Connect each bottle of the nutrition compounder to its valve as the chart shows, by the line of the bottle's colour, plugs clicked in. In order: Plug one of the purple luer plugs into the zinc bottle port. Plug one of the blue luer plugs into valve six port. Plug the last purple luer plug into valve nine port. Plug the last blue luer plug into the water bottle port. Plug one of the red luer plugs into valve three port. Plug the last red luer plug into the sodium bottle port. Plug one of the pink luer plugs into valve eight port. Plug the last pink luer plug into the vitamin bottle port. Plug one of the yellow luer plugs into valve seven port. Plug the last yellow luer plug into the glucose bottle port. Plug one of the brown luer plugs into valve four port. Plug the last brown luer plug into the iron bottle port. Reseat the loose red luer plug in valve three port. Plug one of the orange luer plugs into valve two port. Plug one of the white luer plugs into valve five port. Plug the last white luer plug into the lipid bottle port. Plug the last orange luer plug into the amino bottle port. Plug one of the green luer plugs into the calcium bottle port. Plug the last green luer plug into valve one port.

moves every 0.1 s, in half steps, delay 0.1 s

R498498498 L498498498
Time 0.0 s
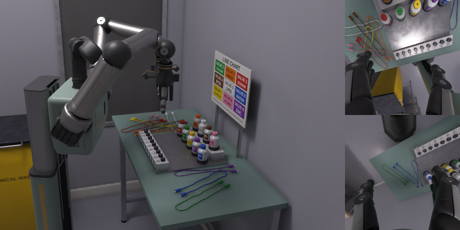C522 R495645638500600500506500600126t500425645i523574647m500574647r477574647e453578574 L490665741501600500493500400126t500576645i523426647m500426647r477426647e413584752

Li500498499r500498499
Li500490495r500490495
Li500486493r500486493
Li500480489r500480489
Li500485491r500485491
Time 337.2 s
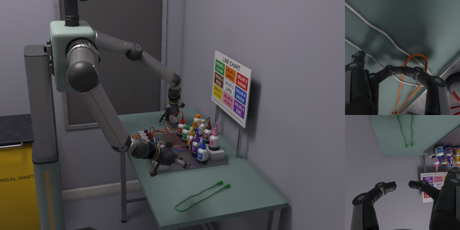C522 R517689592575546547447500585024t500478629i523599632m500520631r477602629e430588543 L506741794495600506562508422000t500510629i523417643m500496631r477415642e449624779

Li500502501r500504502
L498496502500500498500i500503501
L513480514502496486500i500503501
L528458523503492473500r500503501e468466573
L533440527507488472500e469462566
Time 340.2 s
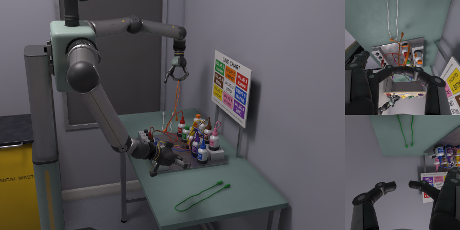C522 R517689592575546547447500585024t500478629i523599632m500520631r477602629e430588543 L514670801503591458600499505000t500510629i523422645m500496631r477422645e447589791

L473448507456464493500e423494581
L470446503456464490500e400510591
L468442506457464487500
L467444508459464485500
L467446508462466482500
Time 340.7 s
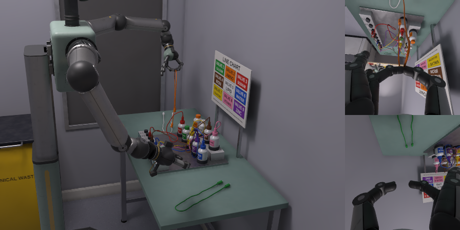C522 R517689592575546547447500585024t500478629i523599632m500520631r477602629e430588543 L508654803532564430591500542000t500510630i523422645m500496631r477422645e416593818

L471452509468472481500
L483470505481484487500t500482486
hold
hold
hold
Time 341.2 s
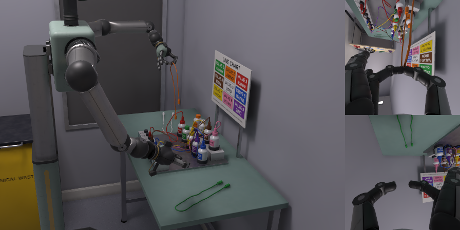C522 R517689592575546547447500585024t500478629i523599632m500520631r477602629e430589543 L504647804547550427584500554000t500510630i523422645m500497631r477422645e400600824

hold
hold
L492496501
L494496499
hold
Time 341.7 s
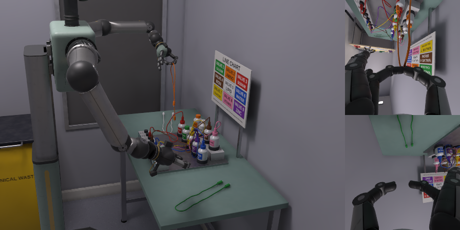C522 R517689592575546547447500585024t500478629i523599632m500520631r477602629e430589543 L504647804547550427584500554000t500510630i523422645m500497631r477422645e399600824

hold
hold
R498498500
hold
hold
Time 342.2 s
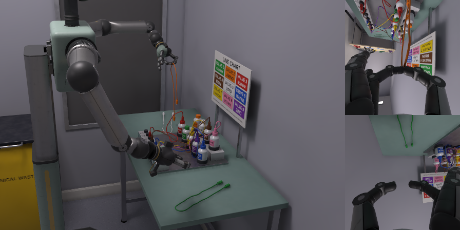C522 R517689592575546547447500585024t500478629i523599632m500520631r477602629e430589543 L504647804547550427584500554000t500510630i523422645m500497631r477422645e399600824

hold
hold
hold
hold
hold
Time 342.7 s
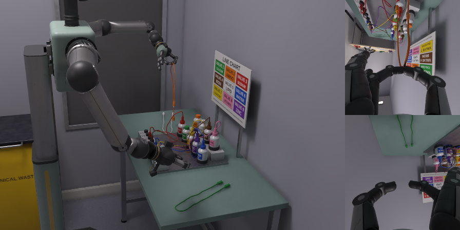C522 R517689592575546547447500585024t500478629i523599632m500520631r477602629e430589543 L504647804547550427584500554000t500510630i523422645m500497631r477422645e399600824

hold
hold
hold
hold
hold
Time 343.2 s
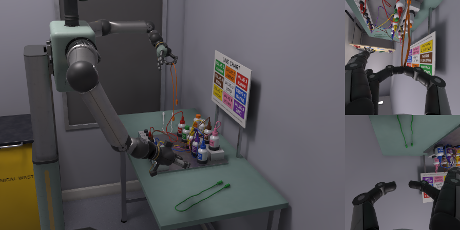C522 R517689592575546547447500585024t500478629i523599632m500520631r477602629e430589543 L504647804547550427584500554000t500510630i523422645m500497631r477422645e399600824

hold
hold
hold
hold
hold
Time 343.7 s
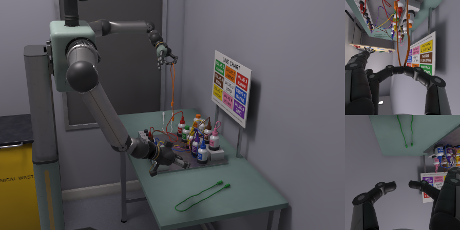C522 R517689592575546547447500585024t500478629i523599632m500520631r477602629e430589543 L504647804547550427584500554000t500510630i523422645m500497631r477422645e399600824

hold
hold
hold
hold
hold
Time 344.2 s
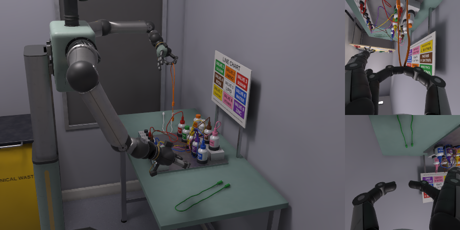C522 R517689592575546547447500585024t500478629i523599632m500520631r477602629e430589543 L504647804547550427584500554000t500510630i523422645m500497631r477422645e399600824

hold
hold
hold
hold
hold
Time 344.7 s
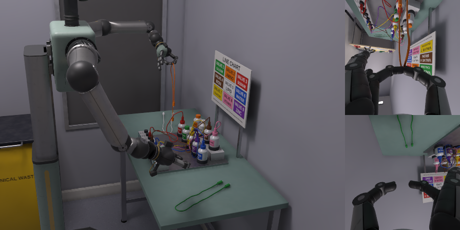C522 R517689592575546547447500585024t500478629i523599632m500520631r477602629e430589543 L504647804547550427584500554000t500510630i523422645m500497631r477422645e399600824

hold
hold
hold
hold
hold
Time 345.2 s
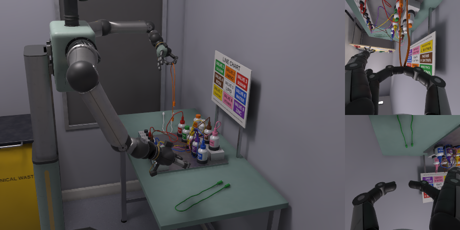C522 R517689592575546547447500585024t500478629i523599632m500520631r477602629e430589543 L504647804547550427584500554000t500510630i523422645m500497631r477422645e399600824

hold
hold
hold
hold
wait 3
L467486510496498499500
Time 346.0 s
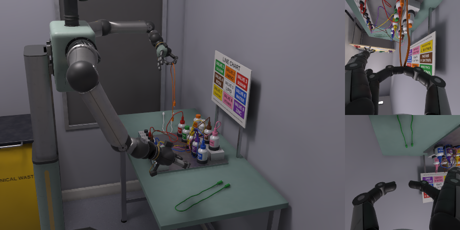C522 R517689592575546547447500585024t500478629i523599632m500520631r477602629e430589543 L504647804547550427584500554000t500510630i523422645m500497631r477422645e399600824

L437474521491494495500
L418468529491492493500
L413470527491494493500
L415476525491494493500
L415484525489492494500
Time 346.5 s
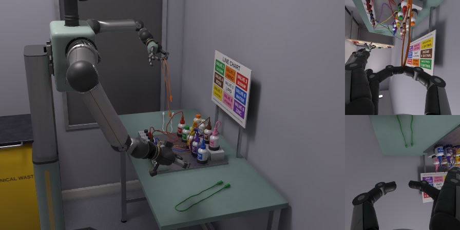C522 R517689592575546547447500585024t500478629i523599632m500520631r477602629e430589543 L486640810553543427581500558000t500510630i523422645m500497631r477422645e375600827

L415490523489494494500
L413494523491496493500
L411498524491496493500
L410506522491494493500
L416520517493496495500
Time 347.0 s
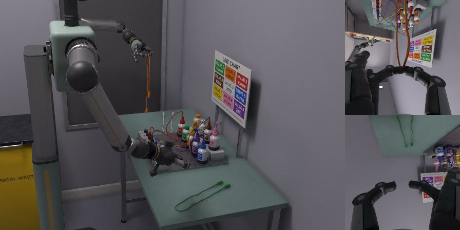C522 R517689592575546547447500585024t500478629i523599632m500520631r477602629e430589543 L466638817559534427578501563000t500510630i523422645m500497631r477422645e355595825

L421536512497498496500
L440554502
L459568489503502504500
L479576475507506507500m500526478e509510505
L496574466512508508500e520516509
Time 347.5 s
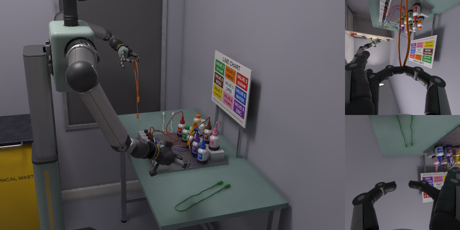C522 R517689592575546547447500585024t500478629i523599632m500520631r477602629e430589543 L447650818560532427577500564000t500510630i523422645m500497631r477422645e344591821

L507574458514508510500
L514570453514508510500
L520570450514510512500
L522566451516512511500
L524568451518514511500
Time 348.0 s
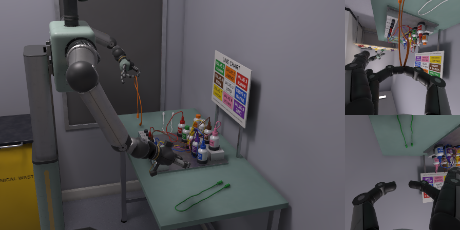C522 R517689593575546547447500585024t500478629i523599632m500520631r477602629e430589543 L450671807551545427582500558000t500510630i523422645m500497631r477422645e351596824

L524566453518516509500
L526564453518516509500
L528564452520518511500
L530564452520520511500e576534503
L532564452522520508500
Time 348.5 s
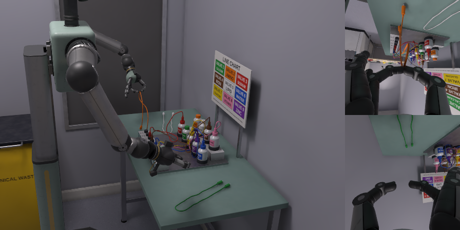C522 R517689592575546547447500585024t500478629i523599632m500520631r477602629e430589543 L458693793533563430591500542000t500510630i523422645m500496631r477422645e371608826

L532566452524522508500
L530570452524522508500
L533566456526522508500
L535566457530526507500
L536568459533530504500
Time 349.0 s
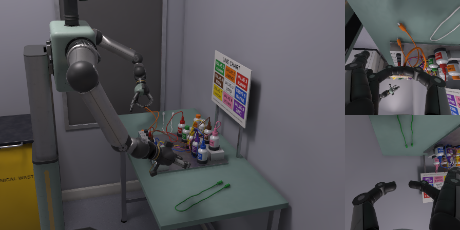C522 R517689592575546547447500585024t500478629i523599632m500520631r477602629e430589543 L466710782515578439597500525000t500510630i523422645m500496631r477422645e389616824

L538568461535530504500
L538570461537532502500
L536568463538532499500
L533562468536528498500e588518444
L526550475528524497500
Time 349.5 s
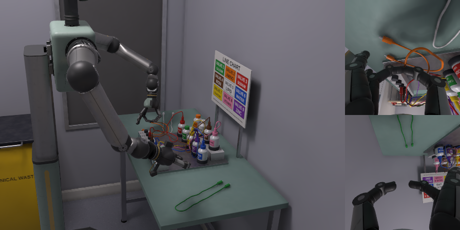C522 R517689592575547547447500585024t500478629i523599632m500520631r477602629e430589543 L477730771498594466600500495000t500510630i523422645m500496631r477422645e416624812

L514528487516514497500
hold
hold
hold
hold
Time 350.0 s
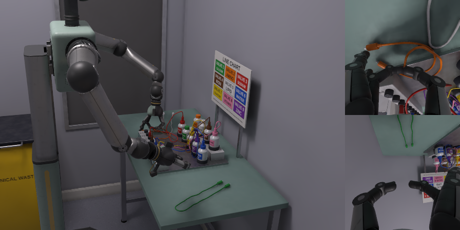C522 R517689592575546547447500585024t500478629i523599632m500520631r477602629e430588543 L481737768496598479599500483000t500510630i523422645m500496631r477422645e425626806

hold
L500500498
L502500500
hold
hold
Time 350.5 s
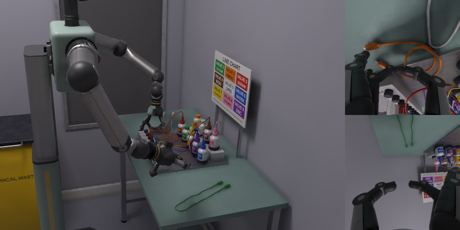C522 R517689592575546547447500585024t500478629i523599632m500520631r477602629e430589543 L481737768496598479599500484000t500510630i523422645m500496631r477422645e426626805

hold
L496510501
L498520500
L498514500
L498504502
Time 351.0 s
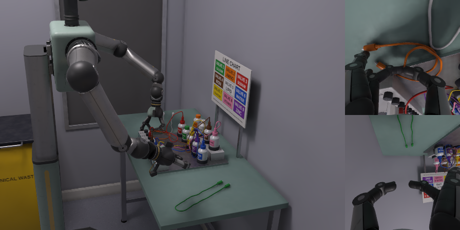C522 R517689592575546547447500585024t500478629i523599632m500520631r477602629e430589543 L481739768496598479599500484000t500510630i523421645m500496631r477422645e426627804

hold
hold
hold
L498500502500500500500
hold
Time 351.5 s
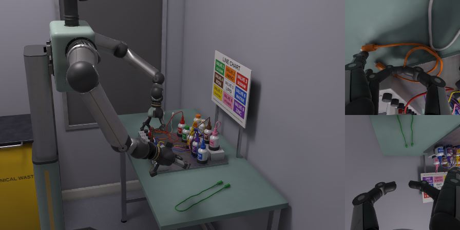C522 R517689592575546547447500585024t500478629i523599632m500520631r477602629e430589543 L481740768495598479599501484000t500510630i523421644m500496631r477422645e427627804

hold
hold
L498498500500500500500
hold
hold
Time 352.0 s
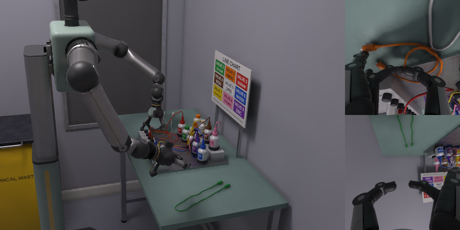C522 R517689592575546547447500585024t500478629i523599632m500520631r477602629e430589543 L481740768494598480599502484000t500510630i523421644m500496631r477422645e427627803

hold
Lt500482487m500526478
Lt500489491i500494497m500516486r500493496
Lt500502497i500491496m500498495r500482489
Lt500511500i500483490m500486499r500481489
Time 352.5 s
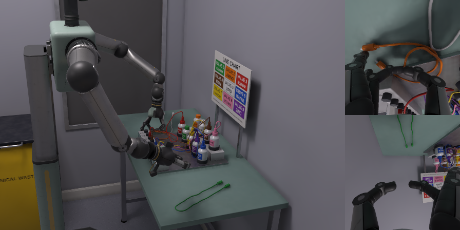C522 R517689592575546547447500585024t500478629i523599632m500520631r477602629e430589543 L481740768495598480599502484000t500510630i523419643m500496632r477419644e427627803

Lt500512500i500482488m500484499r500486491
Lt500511501m500485502r500489492
Lt500505500i500491493m500493501
Lr500493494
Lm500501500r500496496
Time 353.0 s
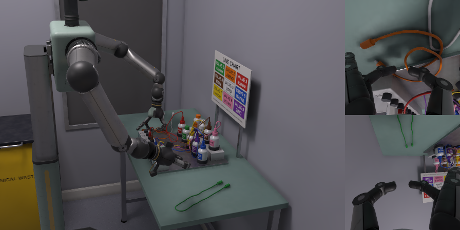C522 R517689592575546547447500585024t500478629i523599632m500520631r477602629e430588543 L481740768495598479599502484024t500521629i523399630m500480631r477400632e427627803

hold
hold
hold
L496498503
L496488503500500498500
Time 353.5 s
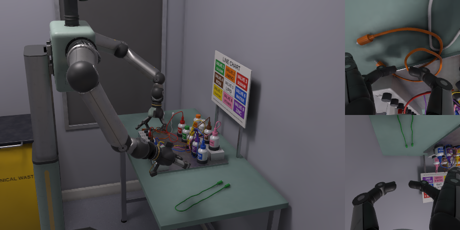C522 R517689592575546547447500585024t500478629i523599632m500520631r477602629e430588543 L481740768495598479599502484023t500522629i523397629m500481630r477397629e427627803

L496474503499500496500
L496448503
L496426501
L496410501
L496410501
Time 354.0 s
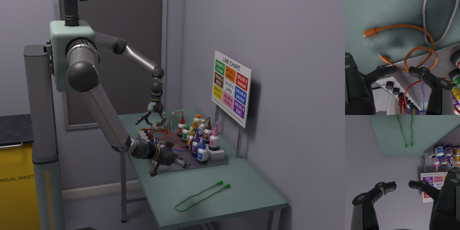C522 R517689592575546547447500585024t500478629i523599632m500520631r477602629e430588543 L481729768497598479599500484023t500522629i523397629m500481630r477397629e424622808

L496444501
hold
hold
hold
hold
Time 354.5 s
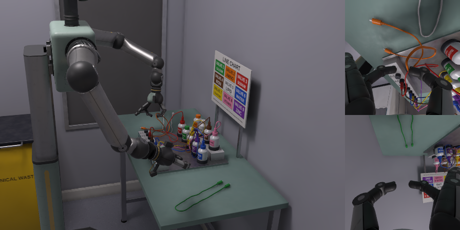C522 R517689592575546547447500585024t500478629i523599632m500520631r477602629e430589543 L481717768496598479599500484023t500522629i523397629m500481630r477397629e423616811

hold
L496498503
hold
hold
hold
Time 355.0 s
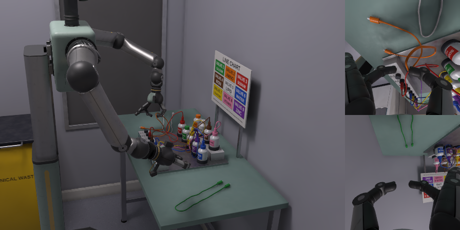C522 R517689592575546547447500585024t500478629i523599632m500520631r477602629e430589543 L481717768496598479599500484023t500522629i523397629m500481630r477397629e422616811

hold
hold
hold
hold
hold
L496518503
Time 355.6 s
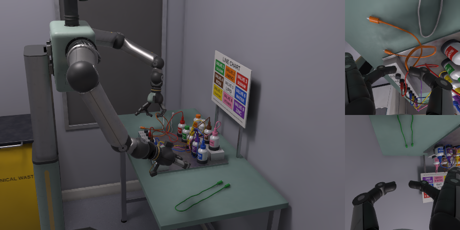C522 R517689592575546547447500585024t500478629i523599632m500520631r477602629e430589543 L481717768496598479599500484023t500522629i523397629m500481630r477397629e422616811

L495538507
L494554511
L494562513
L494558513
L494544511
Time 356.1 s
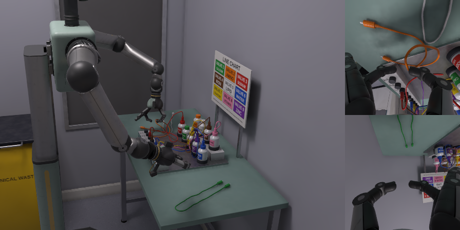C522 R517689592575546547447500585024t500478629i523599632m500520631r477602629e430589543 L480728770496598479599501484023t500522629i523397629m500481630r477397629e423622809

L493524507
L496508503
hold
hold
hold
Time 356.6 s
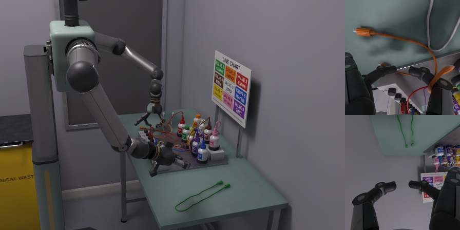C522 R517689592575546547447500585024t500478629i523599632m500520631r477602629e430588543 L480735771496598479599500484023t500522629i523397629m500481630r477397629e423625808

Lt500501500m500499500
Lt500504500m500495500
L496498499t500508500m500492500
Lt500511500m500489500
Lt500512504m500488504
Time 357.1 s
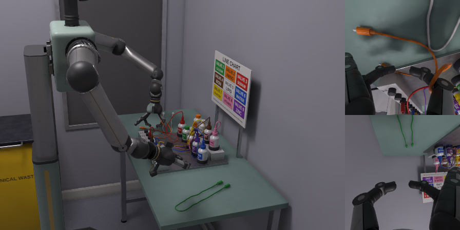C522 R517689592575546547447500585024t500478629i523599632m500520631r477602629e430589543 L479735771496598479599500484033t500526629i523397629m500475631r477397629e423624808

Lt500512508m500488508
Lt500508507m500492507
hold
hold
L498498502
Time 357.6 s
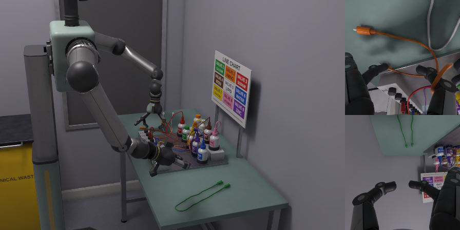C522 R517689592575546547447500585024t500478629i523599632m500520631r477602629e430589543 L479735771496598479599500484059t500539637i523397629m500462638r477397629e423625808

L502492502
L506480499t500500499
L506462499
L506444499
L502426502
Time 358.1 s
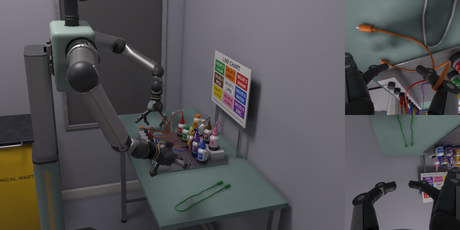C522 R517689592575546547447500585024t500478629i523599632m500520631r477602629e430589543 L481729771496598479599500484059t500539637i523397629m500462638r477397629e423622809

L498420502
L498448500
hold
hold
L498500502
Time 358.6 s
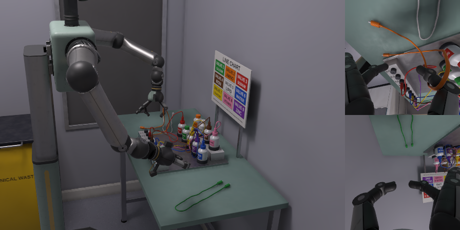C522 R517689592575546547447500585024t500478629i523599632m500520631r477602629e430589543 L481716771496598479599500484059t500539636i523397629m500462638r477397629e422616812

hold
hold
hold
hold
L485506497499500494500t500504504m500497504
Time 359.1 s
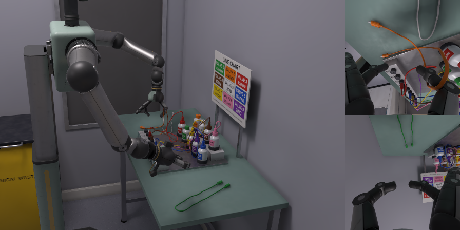C522 R517689592575546547447500585024t500478629i523599632m500520631r477602629e430589543 L481716771496598479599500484059t500539636i523397629m500462638r477397629e422616812

L470512491498498488500t500506508m500493508e459500523
L459514489497496482500t500509508m500491508
L459514489496496478500t500510505m500490504
L459514489496496478500t500512503m500490502
L464512490497496480500t500512501m500489500
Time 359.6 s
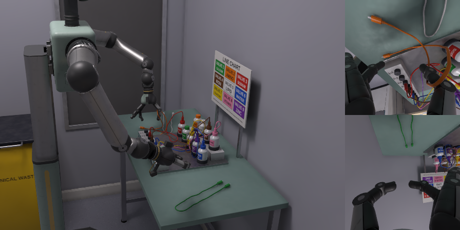C522 R517689592575546547447500585024t500478629i523599632m500520631r477602629e430588543 L473720768513597477598484487084t500551645i523397629m500450646r477397629e407617819

L470512491495496485500t500512500m500488500
L476510492496498490500t500511500m500488500
L485504497t500513500m500488500
L494500499500500498500t500513500m500489500
Lt500510500m500491500
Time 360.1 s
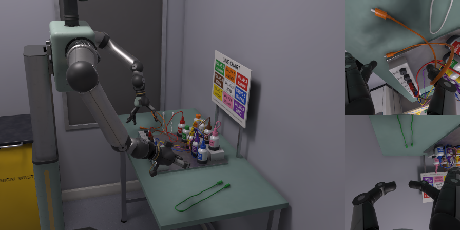C522 R517689592575546547447500585024t500478629i523599632m500520631r477602629e430589543 L468722766520595476597476489116t500567645i523397629m500433647r477397629e399618821

Lt500507500
Lt500505499
Lt500504499
hold
Lt500502499
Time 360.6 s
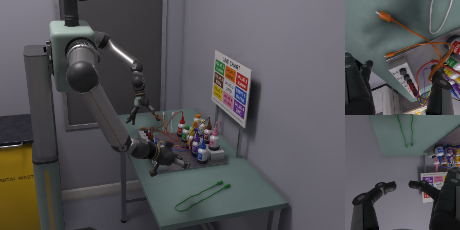C522 R517689592575546547447500585024t500478629i523599632m500520631r477602629e430589543 L468722766521595476596476489126t500577645i523397629m500426647r477397629e399618821

Lt500500499
hold
hold
hold
Lt500500501
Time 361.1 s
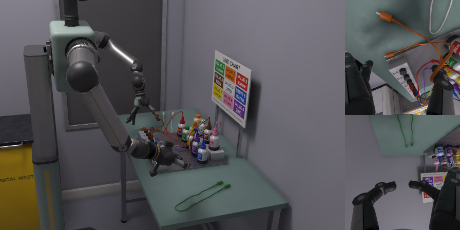C522 R517689592575546547447500585024t500478629i523599632m500520631r477602629e430589543 L468722766521595476596476489126t500577644i523397629m500426647r477397629e399618821

Lt500499501
L502486500
L510468500500498498500
L514452500499498496500
L512446500499500496500
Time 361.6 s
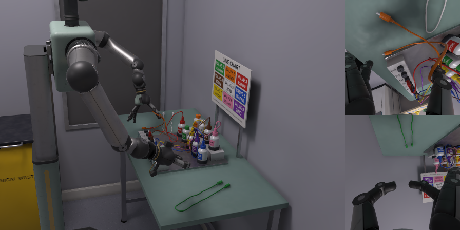C522 R517689592575546547447500585024t500478629i523599632m500520631r477602629e430589543 L470718766522595476596475490126t500576645i523397629m500426647r477397629e399617822

L511444502499500496500t500499501
L509446503499498496500
L507442503499498496500
L505442503499500496500t500499500
L503446506499500496500
